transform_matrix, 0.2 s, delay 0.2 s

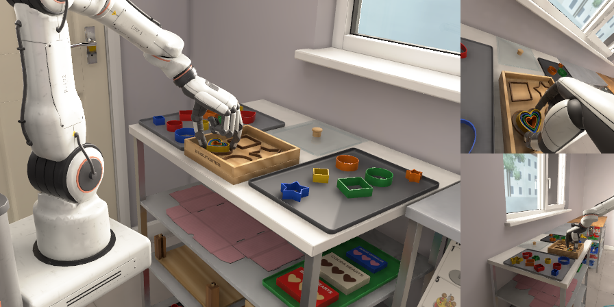R 515 -17 899, 4 1 -100, 58 -82 2, 36, tips 22 27 177, 22 108 178, 9 61 104, -14 57 93, -30 55 84. Base. Camera -435 -804 1391, 72 57 -39, 63 -78 3
matrix: 0.817 0.576 0.041 0.515 0.576 -0.817 0.009 -0.017 0.039 0.016 -0.999 0.899; gripper: 0.036; thumb: 0.022 0.027 0.177; index: 0.022 0.108 0.178; middle: 0.009 0.061 0.104; ring: -0.014 0.057 0.093; little: -0.030 0.055 0.084
base: 0.000 0.000 0.000

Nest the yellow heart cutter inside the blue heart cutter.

matrix: 0.817 0.576 0.041 0.514 0.576 -0.817 0.009 -0.017 0.039 0.017 -0.999 0.899; gripper: 0.037; thumb: 0.022 0.026 0.177; index: 0.022 0.109 0.178; middle: 0.009 0.061 0.103; little: -0.030 0.056 0.083
